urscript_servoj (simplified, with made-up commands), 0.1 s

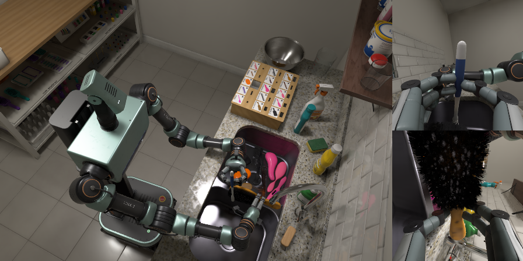R joints 51 -7 48 61 -77 -78, 705 37 991, 22 90 -37, 2 38 93, 21, tips 0 -21 145, 12 20 146, -12 15 146. L joints 26 2 83 105 -81 5, 565 27 1094, 8 -96 27, -97 -13 -20, 7, tips 0 14 129, 12 -10 130, -12 -9 131. Torso joints 687. Base. Camera 528 -468 2193, -15 53 -84, 94 33 4
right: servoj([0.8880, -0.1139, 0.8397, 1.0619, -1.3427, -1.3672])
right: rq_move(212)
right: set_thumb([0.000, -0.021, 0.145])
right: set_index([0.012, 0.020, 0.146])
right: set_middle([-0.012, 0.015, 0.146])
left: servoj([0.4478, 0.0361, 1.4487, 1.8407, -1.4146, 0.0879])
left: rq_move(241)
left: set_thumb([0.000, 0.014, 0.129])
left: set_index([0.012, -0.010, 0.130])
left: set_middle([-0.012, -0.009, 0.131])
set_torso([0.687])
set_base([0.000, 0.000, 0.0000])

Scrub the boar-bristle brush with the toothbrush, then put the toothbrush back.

right: servoj([0.8965, -0.1126, 0.8223, 1.0646, -1.3400, -1.3725])
right: rq_move(242)
right: set_thumb([0.000, 0.008, 0.131])
right: set_index([0.012, -0.002, 0.137])
right: set_middle([-0.012, -0.012, 0.133])
left: servoj([0.5886, 0.0405, 1.2344, 1.8570, -1.4451, 0.0184])
left: rq_move(255)
left: set_thumb([0.000, -0.001, 0.117])
left: set_index([0.012, 0.000, 0.126])
left: set_middle([-0.012, 0.001, 0.125])
set_base([0.000, 0.000, -0.0003])
